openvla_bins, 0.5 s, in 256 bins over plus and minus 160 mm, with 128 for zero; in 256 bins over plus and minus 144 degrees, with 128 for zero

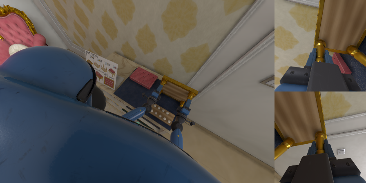R 392 81 709, 57 -71 42, 2 -50 -87, 28. L 197 -34 776, 57 -71 42, -1 50 86, 28. Base. Camera 879, -2 -48 -87

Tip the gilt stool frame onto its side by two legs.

127 135 139 129 128 127 0 128 136 137 129 129 128 0 128 128 128
